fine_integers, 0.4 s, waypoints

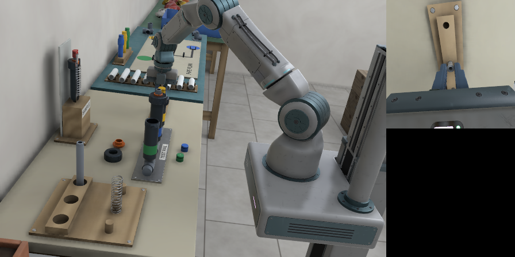R 473 -438 869, 0 1 -100, -100 4 0, 14. Camera 390 1003 1469, -3 -90 -44, -99 -2 12
47320,-43818,86872,-21788,22584,112,1432

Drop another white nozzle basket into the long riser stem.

47253,-40397,96498,-22899,21448,45,1113
